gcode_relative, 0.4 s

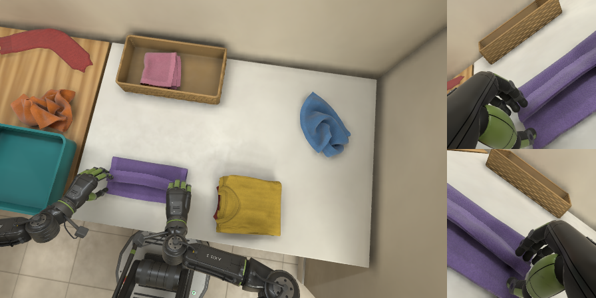R 430 -94 32, 24 16 -96, 96 13 26, 33, tips 15 23 124, 21 71 125, 4 71 125, -13 71 122, -28 73 109. L 425 146 35, 23 -19 -96, -95 17 -26, 33, tips 15 -23 124, 21 -71 125, 4 -71 125, -13 -71 121, -28 -73 109. Base. Camera 448 -264 897, 19 3 -98, 16 -99 0

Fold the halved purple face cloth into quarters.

T1 G91 G1 X-17.0 Y0.6 Z-0.2 A-0.1 B0.8 C0.0 S32.9
T2 G91 G1 X-16.5 Y0.6 Z0.2 A0.3 B0.9 C0.0 S32.4
